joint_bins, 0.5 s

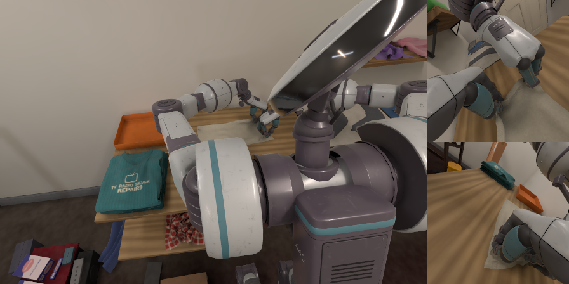R joints 103 49 -97 99 108 -48 -53, 668 -118 829, 0 0 -100, 0 100 0, 0, tips 20 48 151, 30 58 153, 9 62 154. L joints 101 21 -91 73 106 -52 -49, 782 -95 834, 1 0 -100, 1 100 0, 0, tips 22 -49 153, 30 -66 155, 7 -61 153. Torso joints 453. Base. Camera -178 213 1660, 71 -3 -71, -11 -99 -6

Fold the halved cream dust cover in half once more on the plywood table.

133 127 125 130 129 128 131 0 128 128 128 128 128 128 128 128 128 130 130 129 131 128 126 130 0 128 128 128 128 128 128 128 128 128 128 128 128 128
